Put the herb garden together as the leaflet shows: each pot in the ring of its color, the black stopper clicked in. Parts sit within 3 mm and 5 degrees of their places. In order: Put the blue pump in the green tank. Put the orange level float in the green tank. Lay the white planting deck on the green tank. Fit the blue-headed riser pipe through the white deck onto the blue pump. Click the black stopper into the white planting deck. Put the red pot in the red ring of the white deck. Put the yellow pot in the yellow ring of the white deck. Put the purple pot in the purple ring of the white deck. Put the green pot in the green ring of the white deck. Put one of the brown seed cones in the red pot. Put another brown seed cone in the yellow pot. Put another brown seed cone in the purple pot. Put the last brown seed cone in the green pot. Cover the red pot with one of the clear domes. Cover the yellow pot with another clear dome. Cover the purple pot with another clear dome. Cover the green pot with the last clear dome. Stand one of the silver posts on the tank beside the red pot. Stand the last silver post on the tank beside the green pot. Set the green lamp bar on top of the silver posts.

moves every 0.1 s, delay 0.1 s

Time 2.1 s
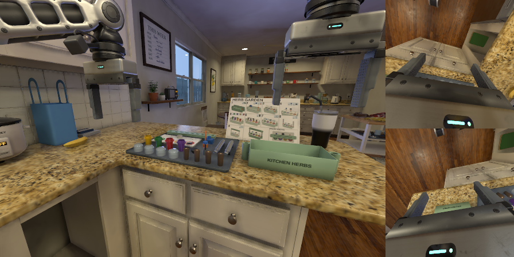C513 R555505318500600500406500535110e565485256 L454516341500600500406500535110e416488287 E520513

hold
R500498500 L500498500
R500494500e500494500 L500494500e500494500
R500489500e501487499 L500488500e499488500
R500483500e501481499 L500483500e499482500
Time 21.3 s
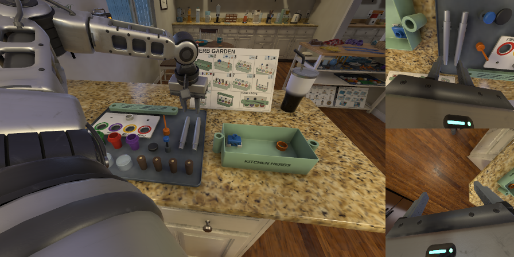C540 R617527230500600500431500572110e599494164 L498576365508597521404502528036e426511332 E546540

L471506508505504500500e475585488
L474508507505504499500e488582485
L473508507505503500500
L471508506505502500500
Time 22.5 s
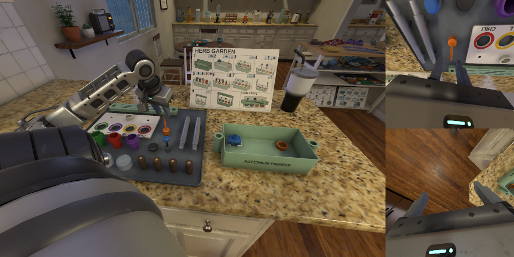C540 R617527230500600500431500572110e599494164 L473583371513594532407500537030e412561316 E546540

L498514500499500500500
L498519500
L499521500
L499520499
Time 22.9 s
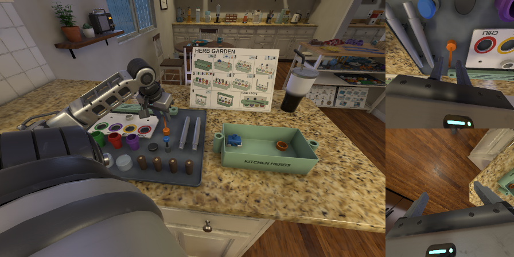C540 R617527230500600500431500572110e599494164 L473590371513594531407500537030e412563314 E546540

L500516500
L500509500
hold
hold
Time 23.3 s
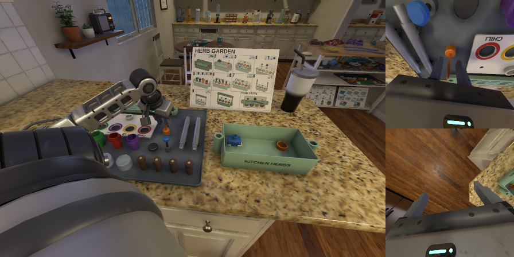C540 R617527230500600500431500572110e599494164 L473596371513594531407500537030e412566312 E546540

L500500500500499500470
hold
hold
hold
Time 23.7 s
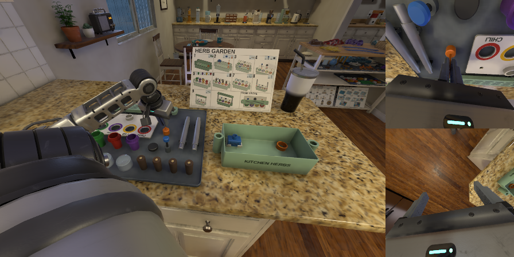C540 R617527230500600500431500572110e599494164 L473596371512594532407500536005e412566312 E546540

hold
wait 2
Le505508499
Le509515498
L501497500e510514500
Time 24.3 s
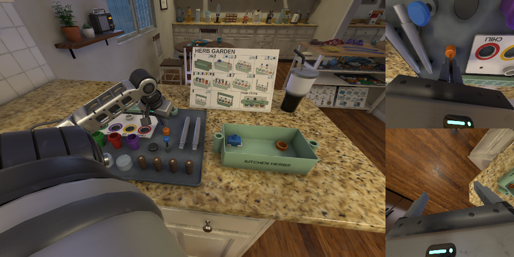C540 R617527230500600500431500572110e599494164 L473596371512594532407500536005e412567312 E546540

L505487499e508503507
L513476498
L528471495e506473527
L540473492e509462534
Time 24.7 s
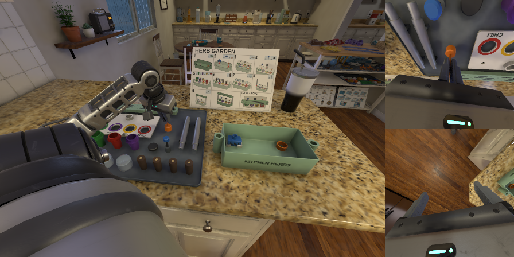C540 R617527230500600500431500572110e599494164 L477588371512594532407500536005e416569315 E546540

L539480493
L533486494500501499500
L530489494e517483519
L533490494499500499500
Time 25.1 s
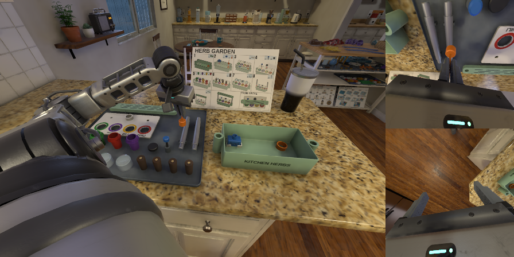C540 R617527230500600500431500572110e599494164 L492580367512594532407499537005e421554328 E546540

L538489493
L543488492e547513519
L547486491e547502519
L551486490e550491519
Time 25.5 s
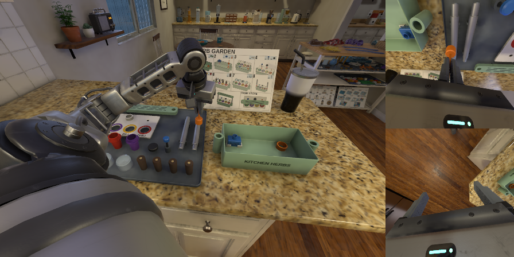C540 R617527230500600500431500572110e599494163 L509576364512594531407500537005e437557336 E546540

L553487490e549486516
L554489490e548482512
L554492490501501499500e545478509
L554494490e546478505
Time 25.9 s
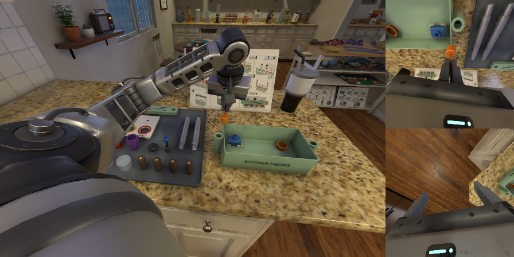C540 R617527230500600500431500572110e599494164 L533570360512594531407500537005e459552343 E546540

L555496490e546477501
L555498490e546478497
L554500490
L554502489
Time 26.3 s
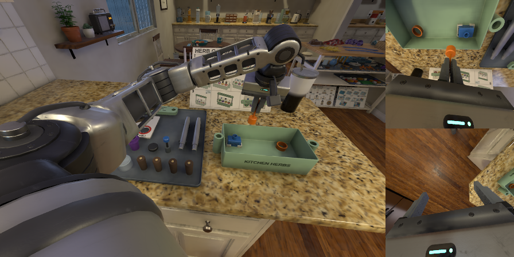C540 R617527230500600500431500572110e599494164 L556569355512594532407499537005e479542343 E546540

L555508489
L552516490
L544528492
L534537494
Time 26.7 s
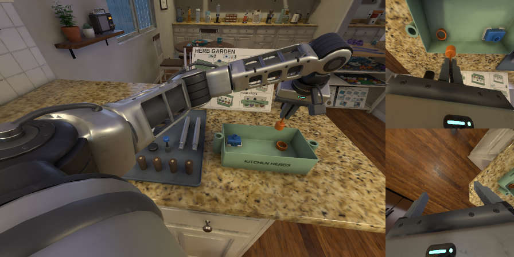C540 R617527230500600500431500572110e599494164 L579573351512594532407499537005e500540336 E546540

L520537496
L508530498
L501518500
hold
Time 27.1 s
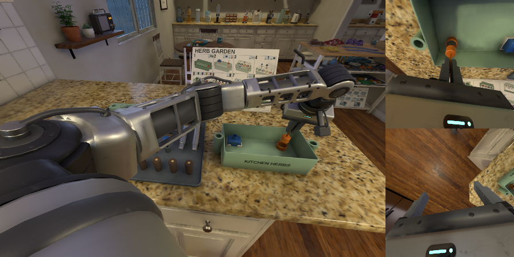C540 R617527230500600500431500572110e599494164 L586587349512594532407500537005e508545330 E546540

hold
L500501500
L500506499
L500511499499500501500
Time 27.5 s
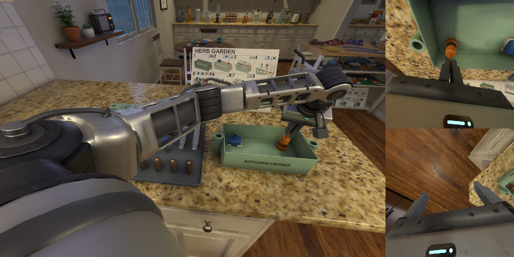C540 R617527230500600500431500572110e599494164 L586588350513594532407500537005e508546330 E546540

L500512499
L500511500
L500511500
L500510500e499502500
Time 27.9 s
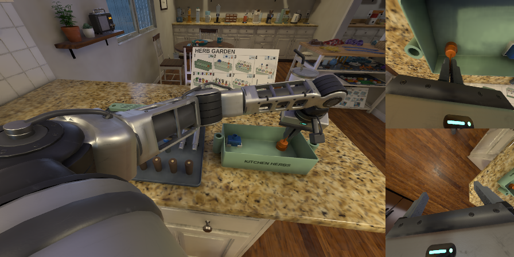C540 R617527230500600500431500572110e599494164 L586593349512594531407500537005e508549329 E546540

Le499499501
L500501500
hold
hold
L500501500500500500521
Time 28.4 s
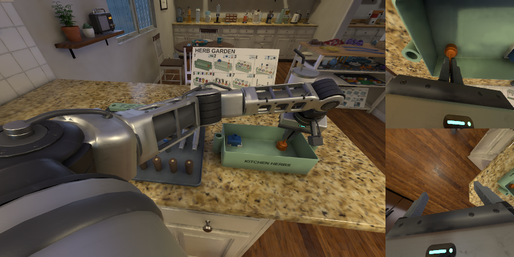C540 R617527230500600500431500572110e599494164 L586594349512594531407500537005e508549329 E546540

hold
hold
L500500500
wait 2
L500488500
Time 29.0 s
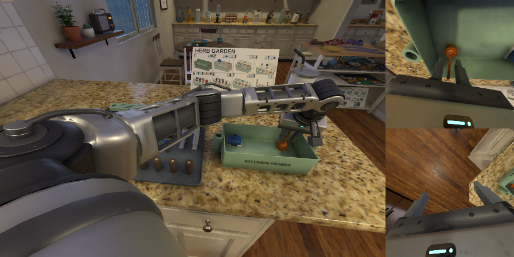C540 R617527230500600500431500572110e599494164 L586595349512594531407500537026e508549329 E546540

L499474500
L495461502
L488458504500499500500
L477470507499495500500
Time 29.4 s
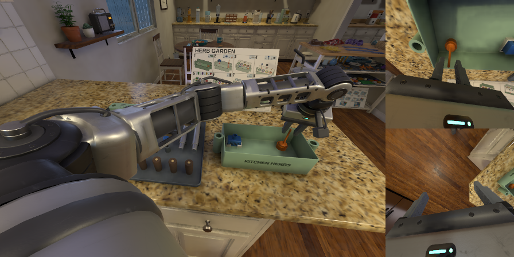C540 R617527230500600500431500572110e599494164 L585585349512594531407500537026e507545330 E546540

L468487509498490499504
L462498511497486499500e470503516
L458502512497484499500
L454505513497483498500
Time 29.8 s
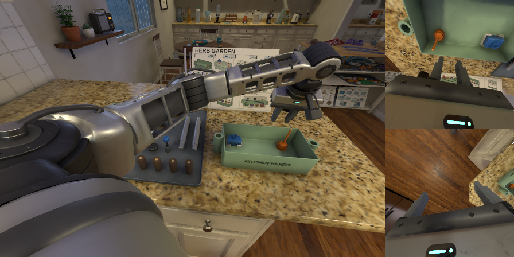C540 R617527230500600500431500572110e599494164 L572577353509595530403502525030e497543337 E546540

L450507514497482498503
L449508515496483499500
L449507515496483499500
L448507514497483498500
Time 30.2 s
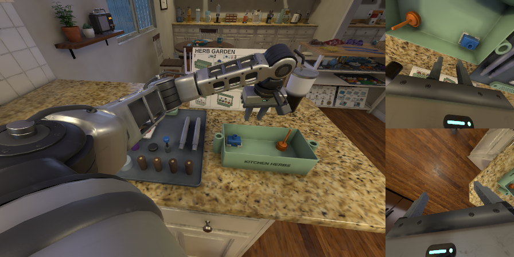C540 R617528230500600500431500572110e599494163 L551580359505596528400505499033e480548342 E546540

L448508514497483498504e453501503
L449508515497484499500
L449507514496484499500
L449507514496483498500
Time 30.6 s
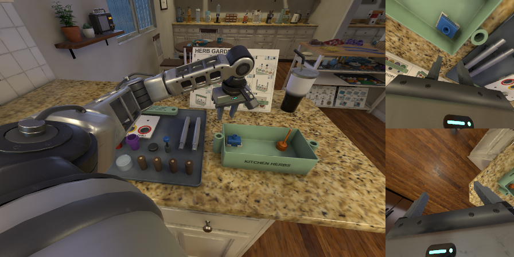C540 R617527230500600500431500572110e599494164 L529583366501597524404508473037e459549344 E546540

L449507514497483498504
L449507514497483499500
L449507514497484499500
L449508515497484498500
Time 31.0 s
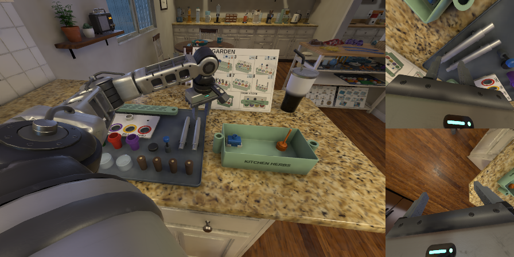C540 R617527230500600500431500572110e599494164 L506586372498598519414508449041e440547340 E546540

L449508514497483498503
L449507514497483498500
L449507514497483499500
L449507515497483499500
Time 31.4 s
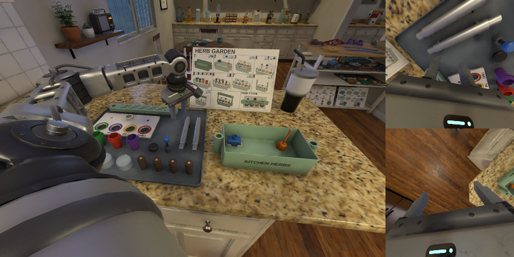C540 R617527230500600500431500572110e599494164 L484589378497599514430508429044e424539333 E546540

L449507514497484498504
L449507514497484498500
L449507514497483498500
L450507514497483498500
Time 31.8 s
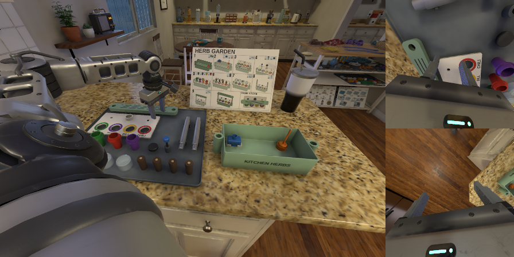C540 R617527230500600500431500572110e599494164 L462592384497600508450506414048e415531327 E546540

L449507514497484498503
L450507514497484498500
L452506514497484499500
L460505511498487499500
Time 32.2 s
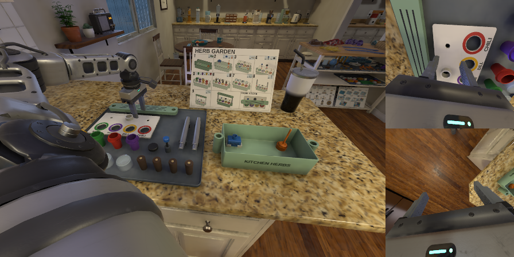C540 R617527230500600500431500572110e599494164 L440595391499600503473502404051e412527324 E546540

L471504508498491499500
L485502504499495500500
L496501501
hold
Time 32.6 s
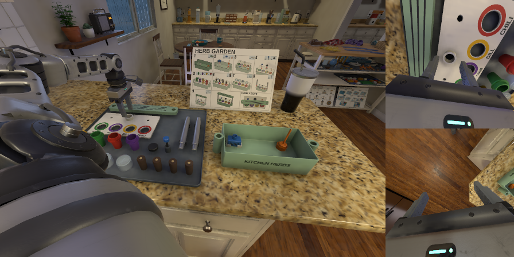C540 R617527230500600500431500572110e599494163 L427597394500600500488500401051e413528325 E546540

hold
L500508500
L500516500
L501518501
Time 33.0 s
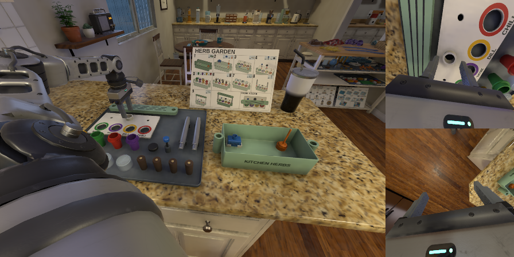C540 R617527230500600500431500572110e599494164 L426599394500600500488500401051e413528325 E546540

L501515501
L500510500
hold
hold
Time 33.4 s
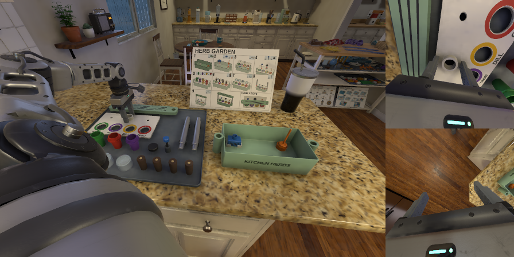C540 R617527230500600500431500572110e599494163 L427605394500600500488500401051e414531326 E546540

L500499500500500500473
hold
hold
hold
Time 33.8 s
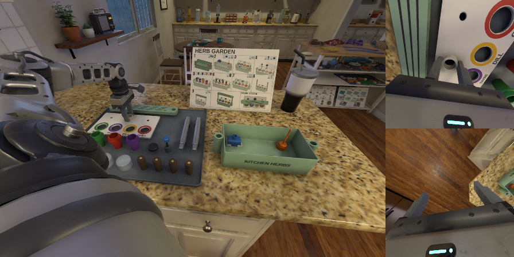C540 R617527230500600500431500572110e599494164 L427605394500600500488500401036e414531326 E546540

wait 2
L502487500
L505474498
L517464494
L531462491
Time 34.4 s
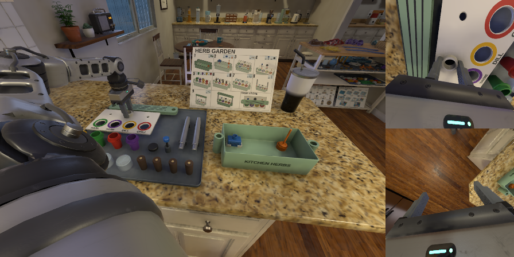C540 R617527230500600500431500572110e599494163 L428598394500600500488500401036e413529325 E546540

L541470488
L547480486
L551488484
L553491484
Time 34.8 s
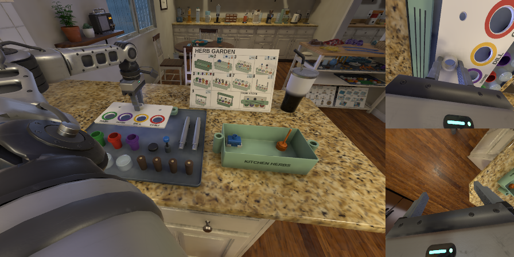C540 R617527230500600500431500572110e599494164 L447586388499600500488500401036e412527325 E546540

L553493484
L552494484
L552494484e521519517
L553494484e527518518
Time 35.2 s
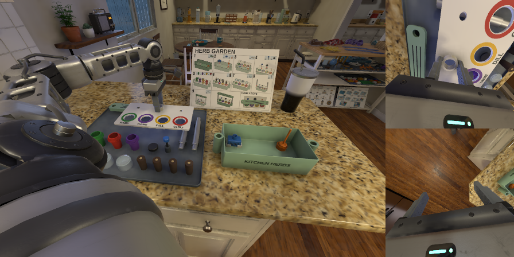C540 R617527230500600500431500572110e599494163 L470583381499600500488500401036e418534330 E546540

L553493485e531518518
L552494485e534518517
L552494484e537515516
L552494484e541512515
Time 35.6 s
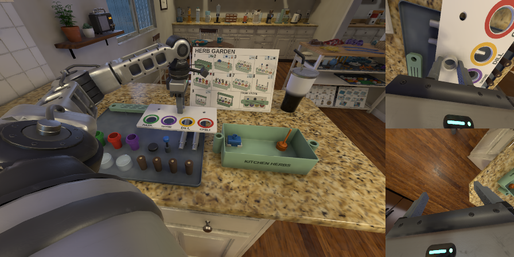C540 R617527230500600500431500572110e599494163 L493581375500600500488500401036e431542337 E546540

L553493484
L553494484e544504511
L552494484e543498509
L552493484e542491507
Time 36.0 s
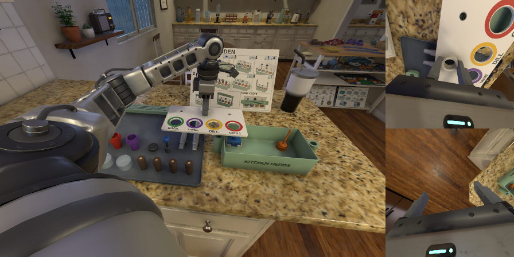C540 R617528230500600500431500572110e599494163 L516578368499600500488500401036e450546343 E546540

L552493484e544492504
L552493485e548493501
L552495484
L552495484
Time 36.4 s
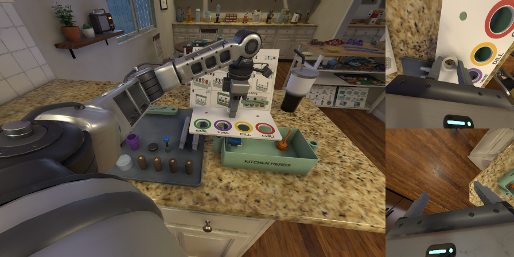C540 R617527230500600500431500572110e599494164 L538575361499600500488500401036e469543345 E546540

L552499484
L549503485
L536511489
L522515494
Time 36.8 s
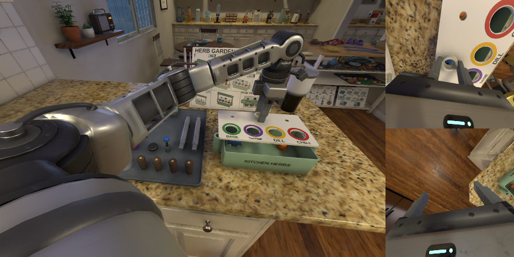C540 R617527230500600500431500572110e599494164 L560576354499600500488500401036e491541340 E546540

L509511498
L503504499
hold
hold
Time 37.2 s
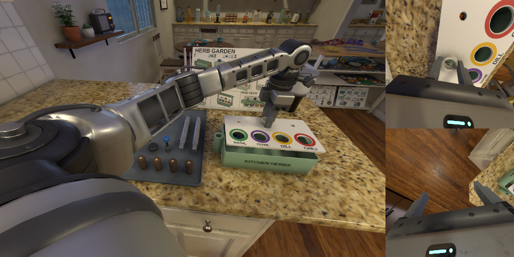C540 R617527230500600500431500572110e599494164 L564580353500600500488500401036e496542338 E546540

L499502500
L498506499
L499508499
L499508500
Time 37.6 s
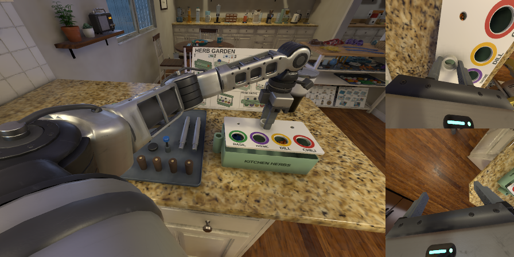C540 R617527230500600500431500572110e599494164 L564582353500600500488500401036e495543338 E546540

L500508500499500500500
L500508500
L500508499
L500508500
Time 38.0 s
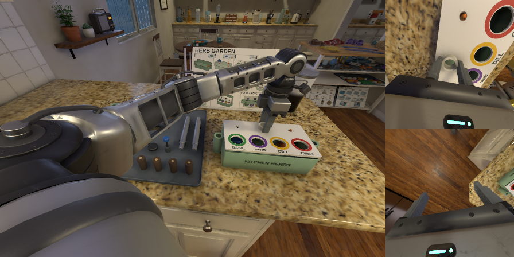C540 R617527230500600500431500572110e599494164 L564586353500600499488499401036e495545337 E546540

L500504500
L500501500
hold
hold
L500501500500500500512
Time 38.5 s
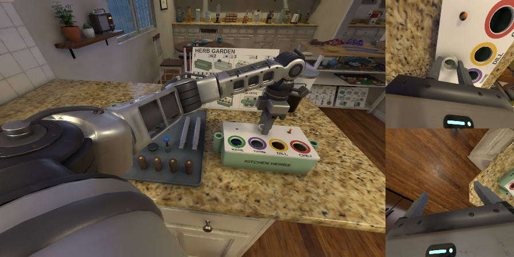C540 R617527230500600500431500572110e599494164 L564587353500600500488500401036e495546337 E546540

hold
hold
hold
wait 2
L498487500e499492502
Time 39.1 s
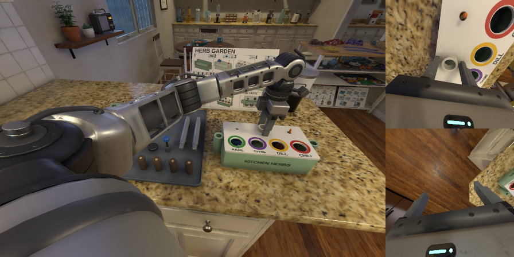C540 R617527230500600500431500572110e599494164 L564588353500600500488500401048e495546337 E546540

L494476500e496488504
L480476498500503500500e482492509
L465485497500507500497e467498513
L454492498500512500500e456503513
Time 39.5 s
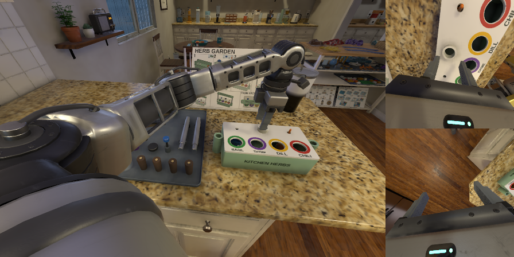C540 R617527230500600500431500572110e599494164 L558580352500600500485500401048e491543340 E546540

L449499497499515501500e449497512
L447504496499516501500e445495509
L446506495499515500500
L445507495499515500500
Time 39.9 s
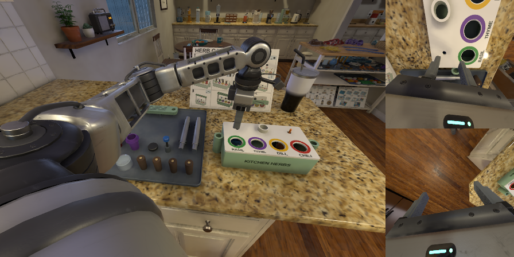C540 R617527230500600500431500572110e599494164 L536579351500600500464500407045e469542345 E546540

L445507496500515501497
L446507496500514501500
L445507496499514501500
L445507496499514500500
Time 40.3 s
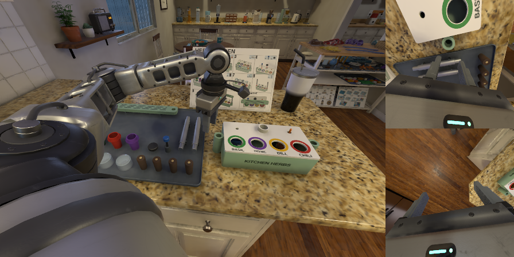C540 R617527230500600500431500572110e599494164 L512582349500600500445500417042e445542342 E546540

L446507496500514500497
L447506496500514500500
L449506496499514501500
L457505497499511501500
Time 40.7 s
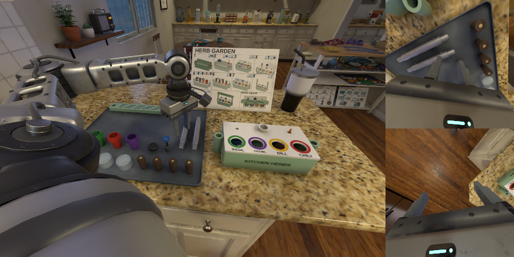C540 R617527230500600500431500572110e599494164 L489585348500600500428500430039e421535332 E546540

L469503498500508500500
L483502499500505500500
hold
hold
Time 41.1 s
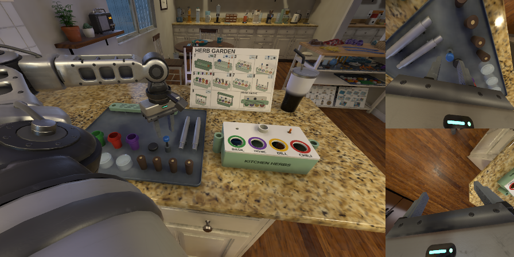C540 R617527230500600500431500572110e599494164 L477586347500600500421500439039e410527322 E546540

hold
L500507500500499500500
L500515500
L501518500
